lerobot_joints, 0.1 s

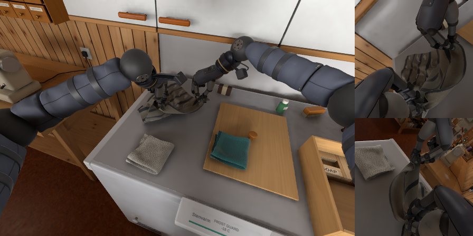R joints 91 27 -91 61 124 -67 -63, 640 -68 148, 6 2 -100, 2 100 2, 0, tips 16 40 125, 24 50 125, 6 49 126, -10 43 56, -22 42 51. L joints 78 29 -68 103 50 -86 51, 585 83 171, 5 1 -100, -96 26 -4, 0, tips 14 -37 125, 24 -49 125, 6 -49 126, -10 -43 56, -22 -42 51. Torso joints 713. Base. Head 0 45. Camera 132 33 542, 71 -2 -71, 0 -100 2
{"right_j1.pos": 91.3, "right_j2.pos": 27.2, "right_j3.pos": -90.7, "right_j4.pos": 60.7, "right_j5.pos": 123.8, "right_j6.pos": -67.2, "right_j7.pos": -63.3, "right_grip.pos": 0, "right_thumb_x.pos": 15.6, "right_thumb_y.pos": 40.1, "right_thumb_z.pos": 124.7, "right_index_x.pos": 24.4, "right_index_y.pos": 50.1, "right_index_z.pos": 125.2, "right_middle_x.pos": 6.1, "right_middle_y.pos": 48.7, "right_middle_z.pos": 125.8, "right_ring_x.pos": -10.0, "right_ring_y.pos": 43.2, "right_ring_z.pos": 55.7, "right_little_x.pos": -21.9, "right_little_y.pos": 41.9, "right_little_z.pos": 50.9, "left_j1.pos": 78.1, "left_j2.pos": 28.6, "left_j3.pos": -68.4, "left_j4.pos": 102.7, "left_j5.pos": 50.0, "left_j6.pos": -85.9, "left_j7.pos": 51.0, "left_grip.pos": 0, "left_thumb_x.pos": 14.4, "left_thumb_y.pos": -37.2, "left_thumb_z.pos": 125.0, "left_index_x.pos": 23.7, "left_index_y.pos": -49.3, "left_index_z.pos": 125.3, "left_middle_x.pos": 6.3, "left_middle_y.pos": -48.8, "left_middle_z.pos": 126.0, "left_ring_x.pos": -10.0, "left_ring_y.pos": -43.0, "left_ring_z.pos": 55.9, "left_little_x.pos": -21.8, "left_little_y.pos": -41.8, "left_little_z.pos": 51.0, "t1.pos": 713.2, "forward.pos": 0.0, "left.pos": 0.0, "turn_left.pos": 0.0, "pan.pos": 0.0, "tilt.pos": 44.9}

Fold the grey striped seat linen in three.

{"right_j1.pos": 94.7, "right_j2.pos": 30.2, "right_j3.pos": -92.9, "right_j4.pos": 65.9, "right_j5.pos": 122.5, "right_j6.pos": -61.2, "right_j7.pos": -53.3, "right_grip.pos": 0, "right_thumb_x.pos": 21.8, "right_thumb_y.pos": 85.2, "right_thumb_z.pos": 96.2, "right_index_x.pos": 16.9, "right_index_y.pos": 28.8, "right_index_z.pos": 113.5, "right_middle_x.pos": 3.2, "right_middle_y.pos": 26.0, "right_middle_z.pos": 110.0, "right_ring_x.pos": -10.0, "right_ring_y.pos": 42.8, "right_ring_z.pos": 55.7, "right_little_x.pos": -21.5, "right_little_y.pos": 41.8, "right_little_z.pos": 51.1, "left_j1.pos": 79.8, "left_j2.pos": 29.5, "left_j3.pos": -67.5, "left_j4.pos": 101.5, "left_j5.pos": 51.8, "left_j6.pos": -84.9, "left_j7.pos": 47.0, "left_grip.pos": 0, "left_thumb_x.pos": 21.5, "left_thumb_y.pos": -84.2, "left_thumb_z.pos": 96.1, "left_index_x.pos": 16.7, "left_index_y.pos": -27.4, "left_index_z.pos": 113.3, "left_middle_x.pos": 3.1, "left_middle_y.pos": -25.6, "left_middle_z.pos": 110.0, "left_ring_x.pos": -10.2, "left_ring_y.pos": -42.5, "left_ring_z.pos": 56.2, "left_little_x.pos": -21.2, "left_little_y.pos": -41.0, "left_little_z.pos": 51.2, "t1.pos": 712.0, "forward.pos": 0.0, "left.pos": 0.0, "turn_left.pos": 0.0, "pan.pos": 0.1, "tilt.pos": 44.9}
